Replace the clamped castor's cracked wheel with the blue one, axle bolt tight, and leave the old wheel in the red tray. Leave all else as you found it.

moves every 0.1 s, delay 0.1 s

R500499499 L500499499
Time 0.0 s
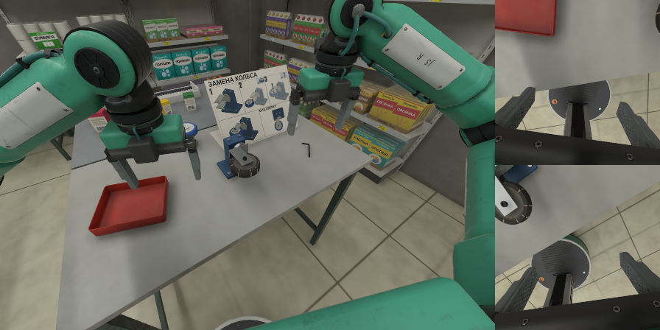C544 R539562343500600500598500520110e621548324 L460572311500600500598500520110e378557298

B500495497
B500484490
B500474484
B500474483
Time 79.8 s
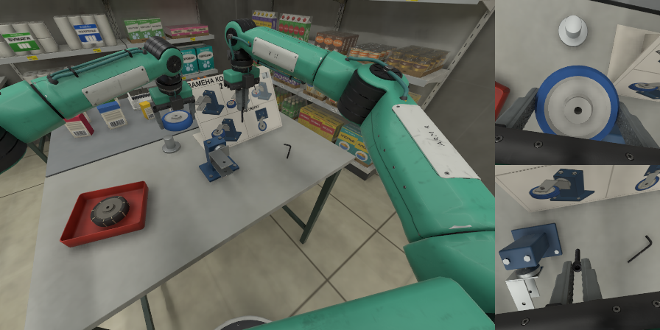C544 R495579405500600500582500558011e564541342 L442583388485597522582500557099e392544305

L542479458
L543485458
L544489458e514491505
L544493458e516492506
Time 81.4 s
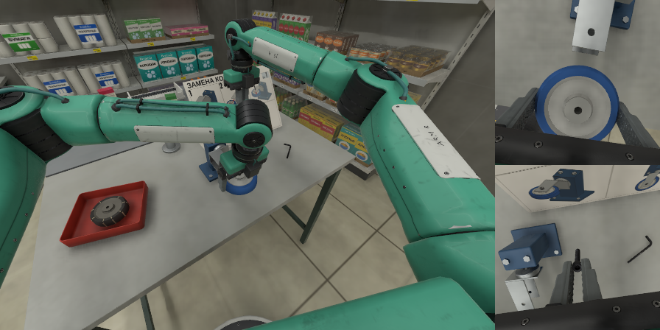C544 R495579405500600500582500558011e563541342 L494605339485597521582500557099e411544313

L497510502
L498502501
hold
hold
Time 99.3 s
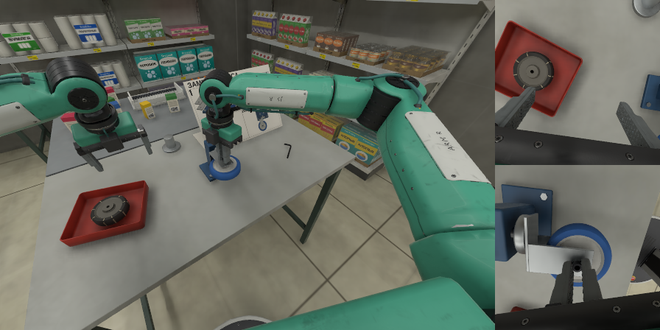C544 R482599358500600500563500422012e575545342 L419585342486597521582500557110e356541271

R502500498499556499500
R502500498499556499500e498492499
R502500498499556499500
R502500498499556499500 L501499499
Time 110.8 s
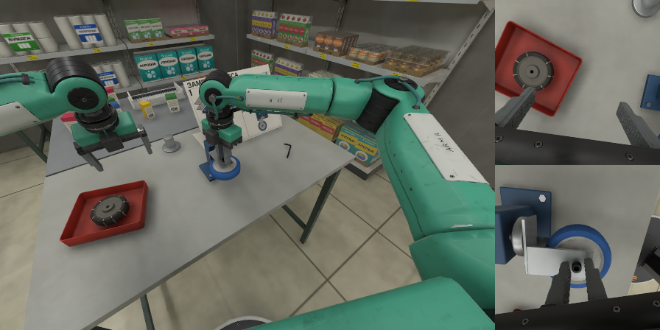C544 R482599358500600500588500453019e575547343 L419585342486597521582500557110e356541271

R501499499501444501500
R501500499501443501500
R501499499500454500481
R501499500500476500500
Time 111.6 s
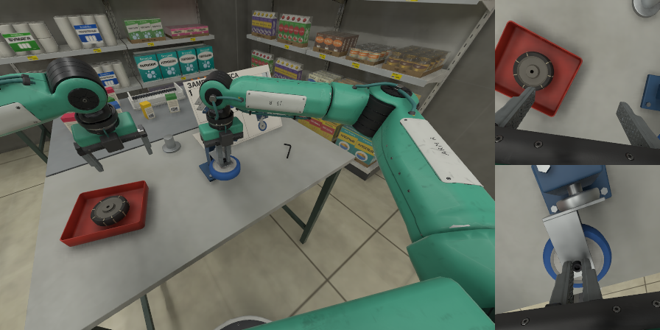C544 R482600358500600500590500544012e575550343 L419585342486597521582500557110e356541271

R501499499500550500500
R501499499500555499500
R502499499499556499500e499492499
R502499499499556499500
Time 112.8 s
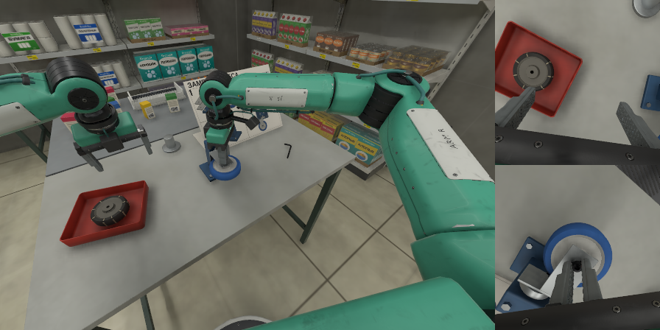C544 R482600358499600500462500408012e575542342 L419585342486597521582500557110e356541271

R502500497499556499500
R502500497499556499500
R502500496499556499500e497490498
R502500496498556499500
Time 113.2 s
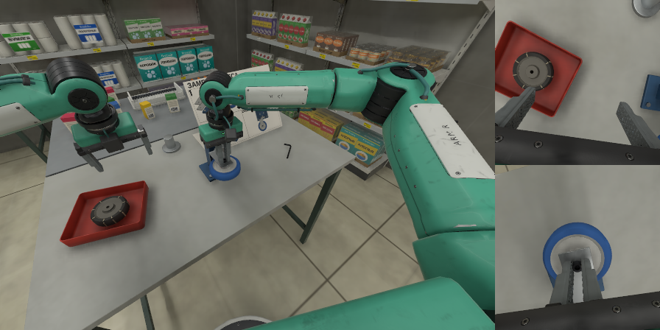C544 R482600358499600501410500457012e575540341 L419585342486597521582500557110e356541271

R502500496498556499500
R501500496498557499500
R501500496499556499500
R501500496499556499500
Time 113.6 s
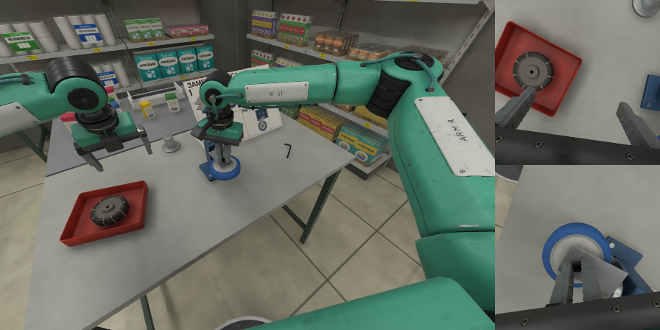C544 R482599358500600501413499549012e574534340 L419585342486597521582500557110e356541271

R500500496499556499500e494490498
R500500496498556499500e494488497
R500500496498545500500
R500500496499524500500
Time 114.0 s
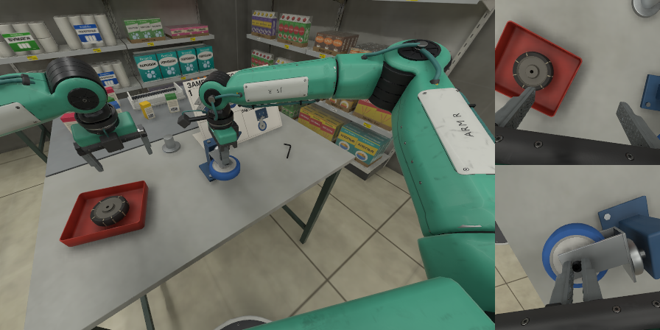C544 R482599358500600501476499597012e573529339 L419585342486597521582500557110e356541271

hold
hold
R501499499500500500500
hold
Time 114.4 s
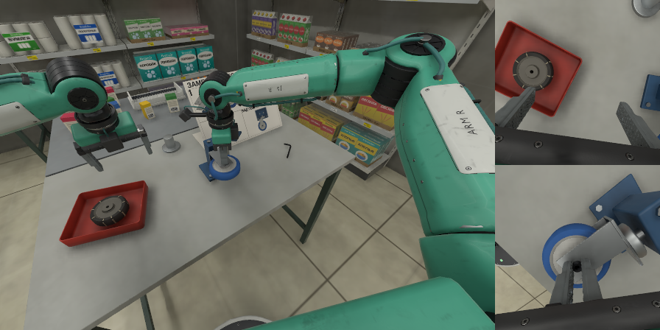C544 R482599358500600501489499599012e573529338 L419585342486597521582500557110e356541271

hold
hold
R500499499500500500510
R500499499500500500507
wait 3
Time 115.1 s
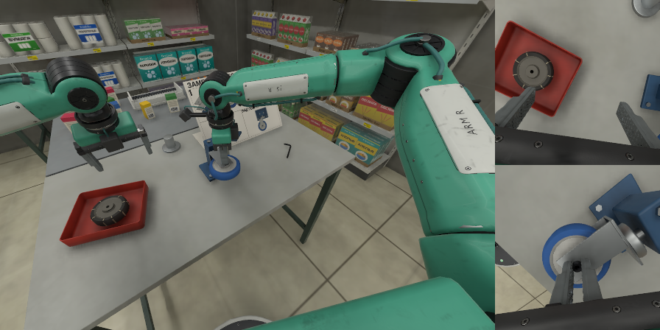C544 R482599358500600501489499599017e573529339 L419585342486597521582500557110e356541271

R501499499
R502499499500499500500
R501500498500482500500
R500500497500460500500
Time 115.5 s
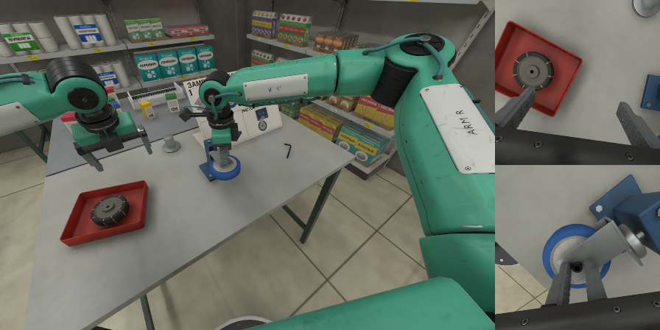C544 R483599358500600501486499599019e573529339 L419585342486597521582500557110e356541271

R500500498500447501500
R501499499500444501500
R501499499500444501500
R501499499501444501500
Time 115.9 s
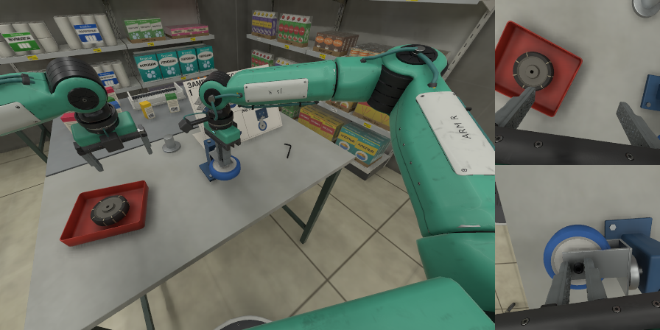C544 R482600358500600500421500561019e574535340 L419585342486597521582500557110e356541271

R501499499501443501500e500508502
R501499499501443500500
R501499499501444500500
R501500499500444501500
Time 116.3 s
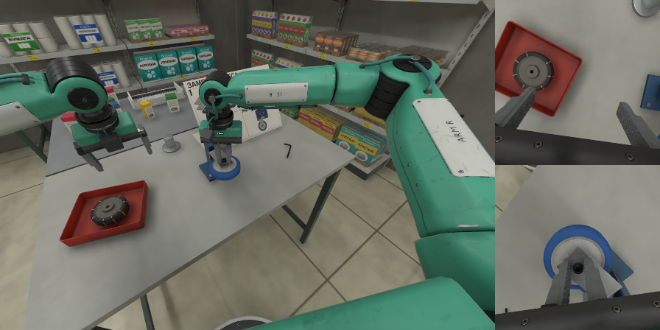C544 R482599358500600500400500491019e574537341 L419585342486597521582500557110e356541271

R501500500500443501500
R501499500501444501500
R501499499501444501500
R501499499501444501500e500505501
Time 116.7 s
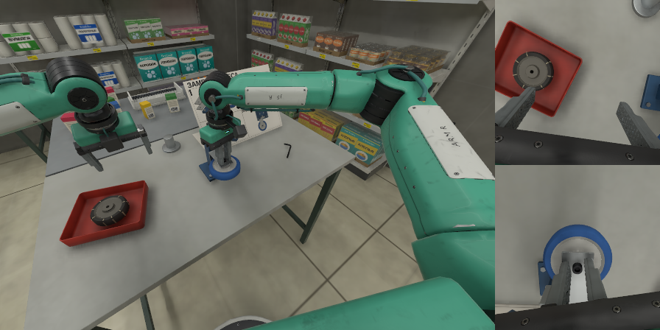C544 R482599358500600500449500414019e575543342 L419585342486597521582500557110e356541271

R501499499500444501500
R501499499500444500500
R501500499501443500500
R501499499501444501500
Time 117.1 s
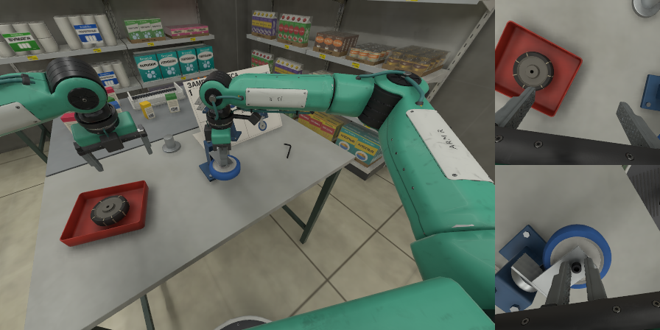C544 R482600358500600500520500402019e575544342 L419585342486597521582500557110e356541271

R501499499500444501500
R501499499500443500500
R501499500501443500500e497504501
R501499499501444501500
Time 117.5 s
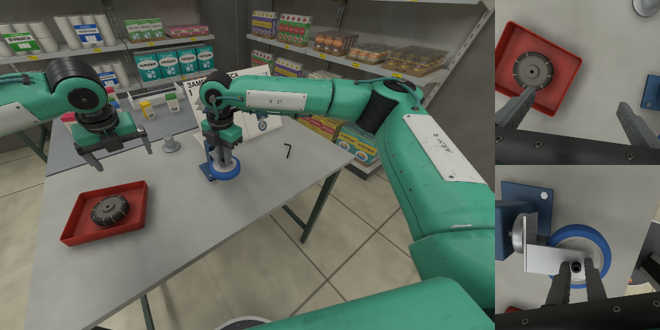C544 R482600358500600500591500459019e574548343 L419585342486597521582500557110e356541271

R501499499500444501500
R501499499500444500481
R501499499500460500500
R501499499500483500500
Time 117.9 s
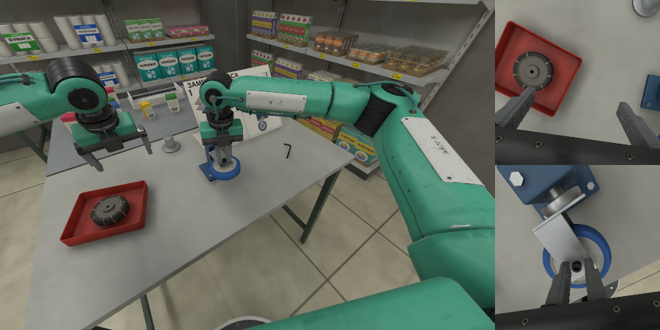C544 R482600358500600500595500531013e575550343 L419585342486597521582500557110e356541271

hold
R501499499501501500500
R501500499500517500500e498497500
R501500499500539500500
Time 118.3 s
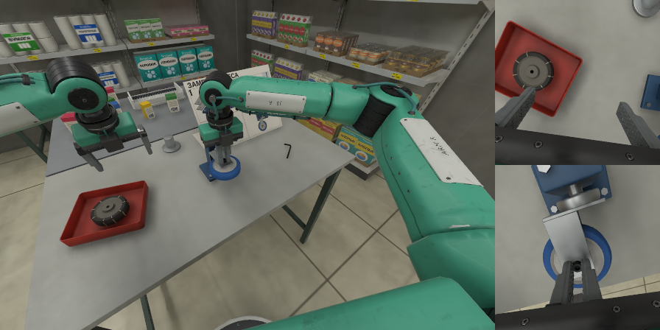C544 R482600358500600500591500542011e575550343 L419585342486597521582500557110e356541271

R501500499500553500500
R501500499499557500500
R502500499499556499500
R502500499499556499500e499493499
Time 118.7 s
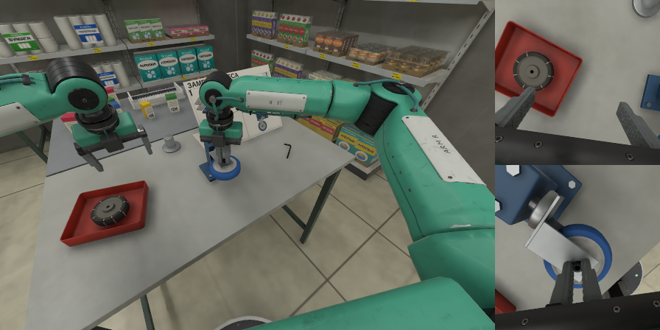C544 R482600358500600500597500477011e575548343 L419585342486597521582500557110e356541271

R502500499500557499500
R502500499500557499500
R502500499499556499500
R502500498499556499500
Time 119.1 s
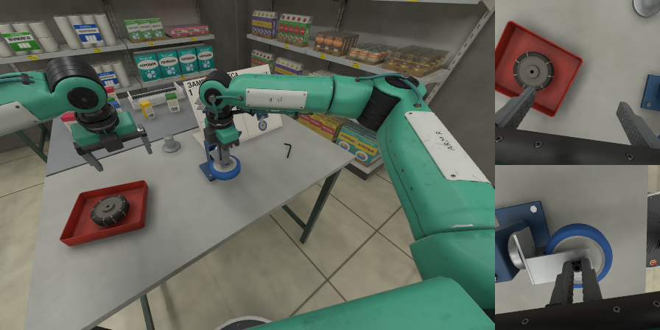C544 R482599358500600500547500412011e575545343 L419585342486597521582500557110e356541271

R502500498499556499500
R502500498499556499500e499493499
R502500498499556499500
R502500497499556499500
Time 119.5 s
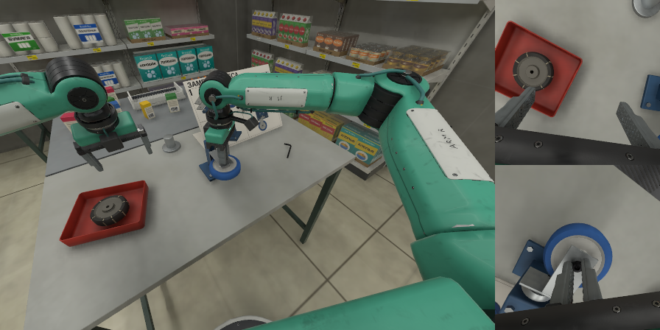C544 R482600358500600500457500410011e575542342 L419585342486597521582500557110e356541271

R502500497499557499500
R502500497499557499500e498490498
R502500497499556499500
R502500496499556499500
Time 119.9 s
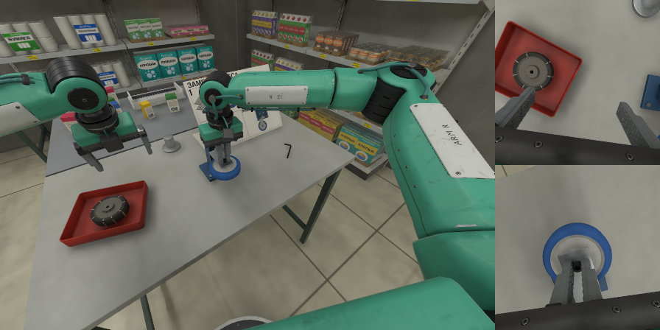C544 R482599358500600500407500463011e575539341 L419585342486597521582500557110e356541271

R501500496499556499500
R501500496498556499500
R501500496498556499500
R501500496499556499500
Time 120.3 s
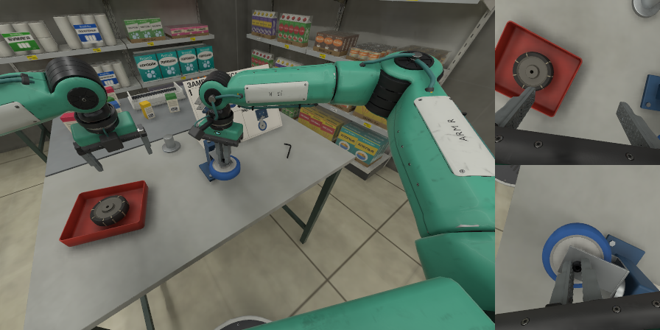C544 R482599358500600500415500553011e574534340 L419585342486597521582500557110e356541271

R500500496499556499500e494490498
R501500497499556499500e495488497
R501501497499541500500
R502500497499518500500
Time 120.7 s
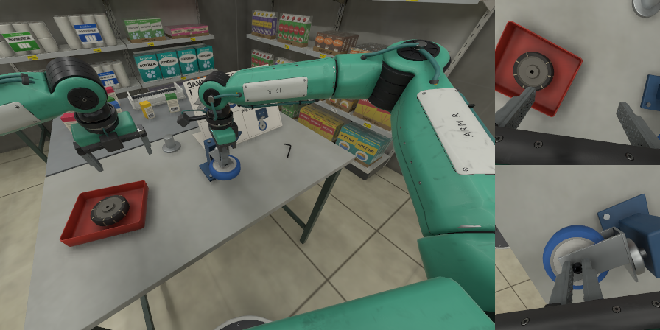C544 R482599358500600501472499596012e573530339 L419585342486597521582500557110e356541271

hold
hold
R501499499500500500500
hold
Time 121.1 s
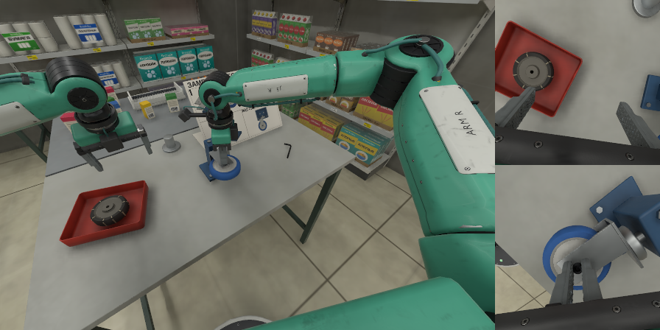C544 R482599358499600501488499599012e573529339 L419585342486597521582500557110e356541271

hold
hold
hold
R501499499500500500518 L507498499498505500480
L515497499496511501500
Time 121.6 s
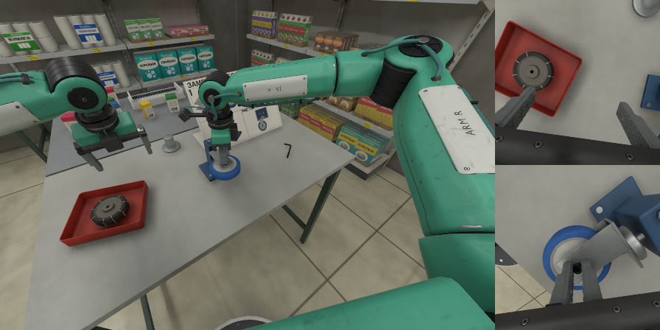C544 R482599358500600501488499599017e573529339 L419585342486597520584500555097e357541272

L529495500494521502500
R502498499 L543493501492531502500
R503493498500499500500 L552492502491539502500
R504487499499497500510 L556492501490543502500e533493535
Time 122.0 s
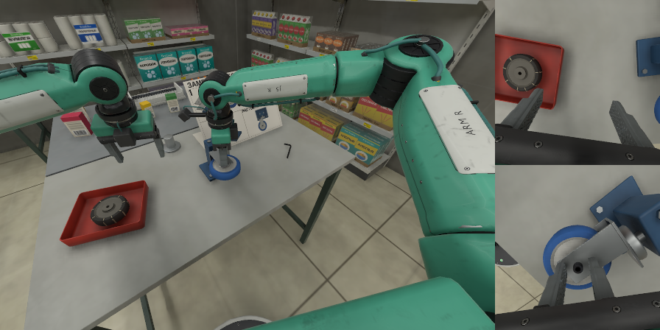C544 R482598358500600500488500599030e573529339 L435582343491599514599507514090e365539282

R508481503500488500500 L557491500490544501500e537493535
R513476508500476500500 L557491500491544499500
R520478513500463500500 L553492501492542498500
R525482518501453501500 L546493501493537498500
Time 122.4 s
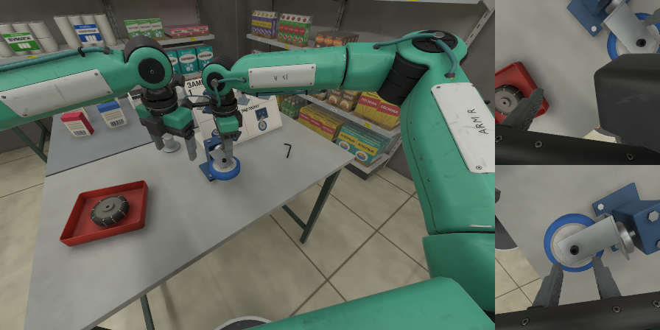C544 R487590361500600500455500590040e577528338 L459579344497600504587504451090e381538297

R528486520501447501500 L533495500495526498500
R528487520501445500500 L521496499498516498500
R527491519501446500500 L509497498500507499500
R527495519501446500500e515510499
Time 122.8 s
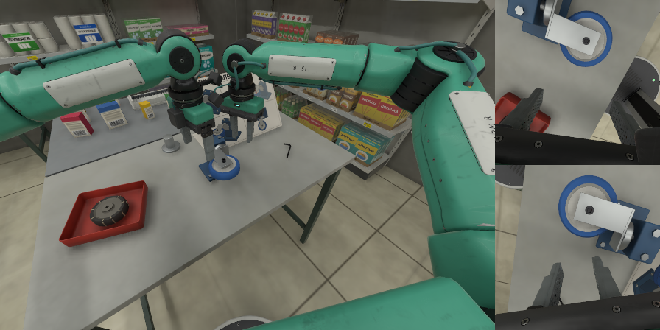C544 R499585370500600500405500531040e587533337 L469577344500600500570500429090e388539302

R528498520501446500500e516510498
R528500520501445500500e514512499
R527503520500446500500e513513499
R527506520500446500500e513512498
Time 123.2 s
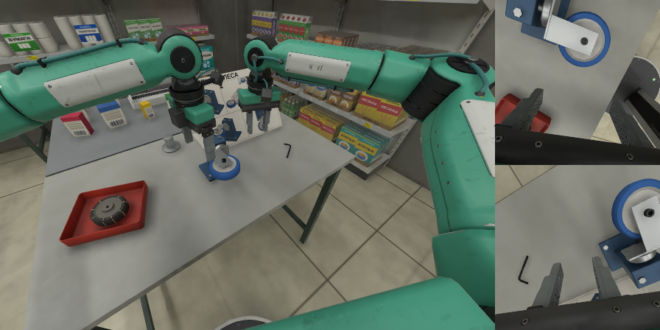C544 R511585379500600500412500452040e594537336 L469578344500600500570500429090e388539302

R528510519501446501500 L499500499
R528513519501446501500
R528515519501445500500 L500499499
R527517520501445500500
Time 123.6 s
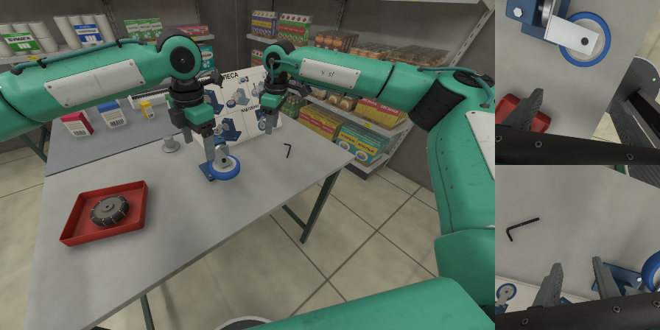C544 R522590387500600500464500407040e599542335 L469578344500600500570500429090e388539302

R527521520501446500500
R527524519501446500500
R527527519501446500500e505515500
R526530519500446500500e503514500
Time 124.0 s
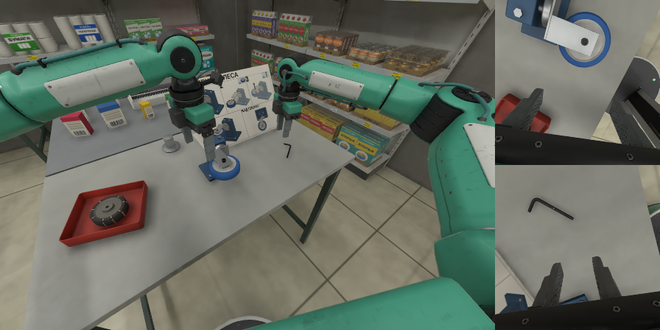C544 R535601397500600500551500414040e604550334 L469577344500600500570500429090e388539302

R524531518500450500500
R521531514501458500500
R514530509501472501500
R506528504500486500500
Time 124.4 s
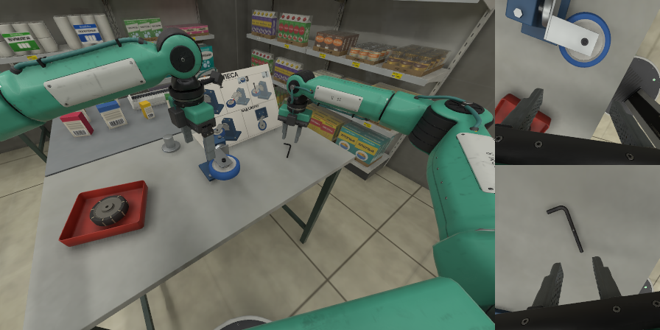C544 R544613404500600500590500456040e606555334 L469577344500600500570500429090e388539302

R501522500500495500500
R499513499
R500505498
hold
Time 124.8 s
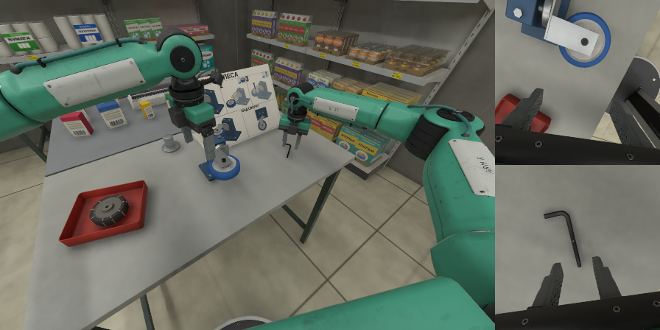C544 R545622404500600499593500463040e606560334 L469577344500600500570500429090e388539302

R499499499
hold
hold
hold
R499498498 L498499498
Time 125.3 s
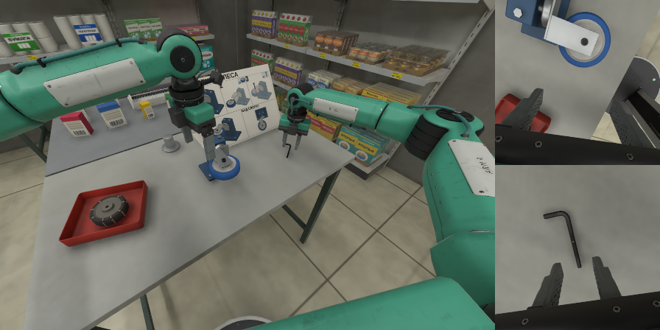C544 R545622404500600500593500463040e606560334 L469577344500600500570500429090e388539302

R498498498
L498500498
hold
R499499499 L499499499
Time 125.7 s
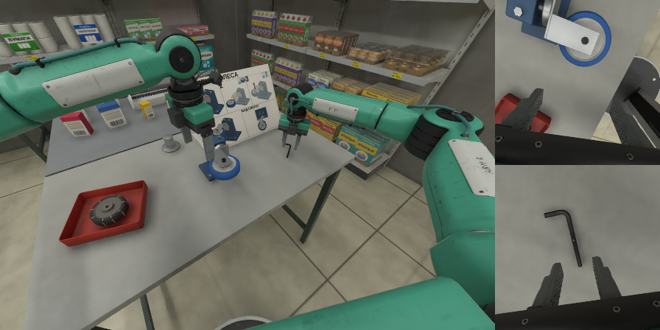C544 R544622404500600500593500463040e606560334 L469577344500600500570500429090e387539301

hold
R499501498500499500482
R499506497
R498512496500498500500
R498517496501498500500
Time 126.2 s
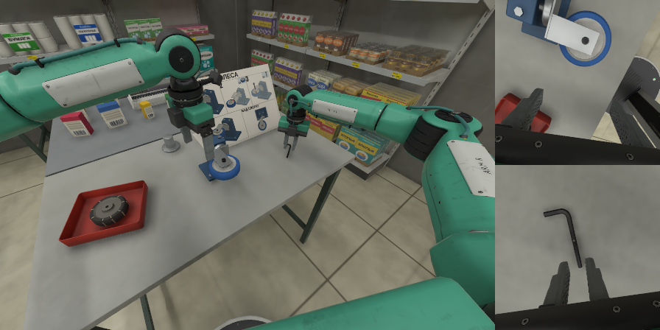C544 R544625404500600500594500465022e606561334 L469577344500600500570500429090e387539302

R498517496501498500500
R499512497
R500506498
R500503499
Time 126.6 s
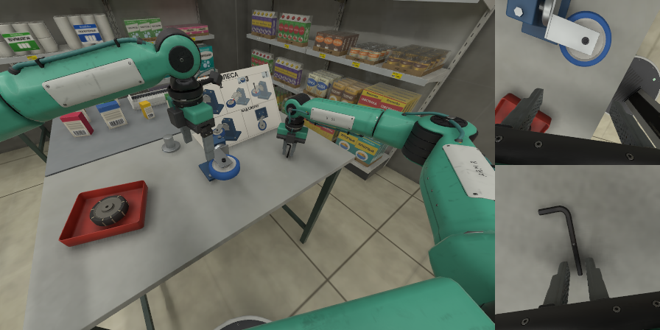C544 R543631403500600500594500466022e606564334 L469577344500600500570500429090e387539301

R500502499
R499502499
R499501499
hold
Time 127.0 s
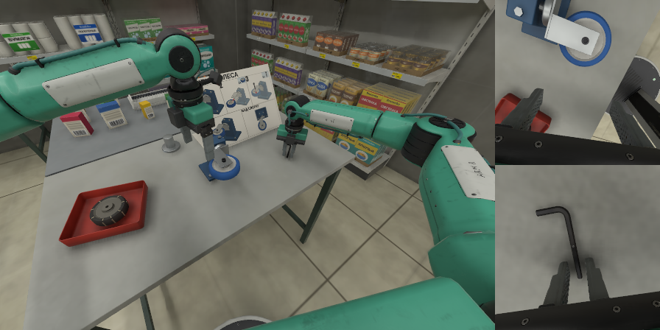C544 R543632403500600500594500466022e606564334 L469577344500600500570500429090e387539302

hold
R499501499
R499502499
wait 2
R500501499
R500500499
R500499499
R499499499500500500478
hold
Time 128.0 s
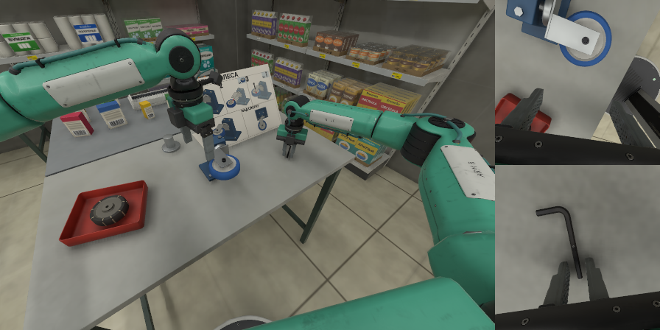C544 R543632403500600500594500466022e606564334 L469577344500600500570500429090e387539302

hold
hold
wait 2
R500493499
R499485498499501501500
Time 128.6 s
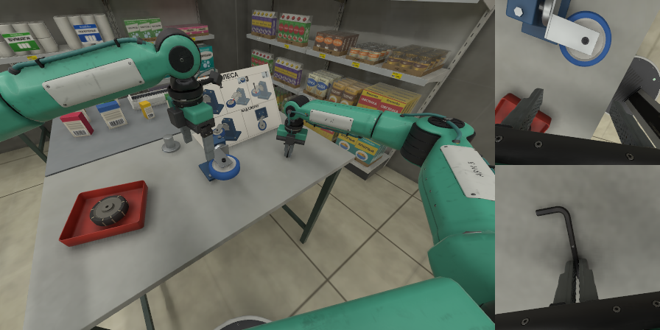C544 R543632403500600500594500466005e606564334 L469577344500600500570500429090e387539302

R493474496498505503500
R486466494496512506500
R477463490493520511500e498491502
R470464487489527515500e498494502
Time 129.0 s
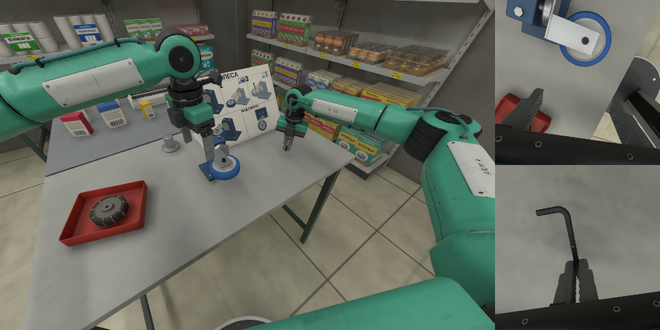C544 R539620401493600496589505455005e606561334 L469577344500600500570500429090e387539301

R466465485485531516500e497499502
R464466484482532516500e497502502
R464467484480531515500e496503503
R464468485478530514500e496503503
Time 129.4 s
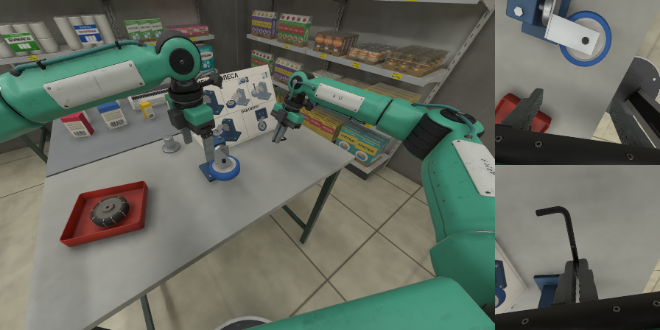C544 R523605395462591482553505415005e606560334 L469578344500600500570500429090e387539301

R464469485476529513500
R464470484474527512500
R464472484472525512500
R465473485470524511500
